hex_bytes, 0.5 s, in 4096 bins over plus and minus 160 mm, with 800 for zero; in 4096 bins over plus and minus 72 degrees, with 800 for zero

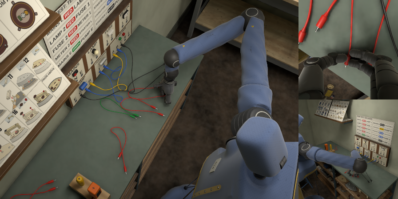R 203 1488 842, -1 100 0, -18 0 98, 3, tips 0 -14 157, 15 12 159, -15 11 159. Base. Camera 1489, 6 87 48, 100 -7 0

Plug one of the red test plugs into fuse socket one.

8067F76BF800800800FFF8007C482F80082F82580083882A800800800
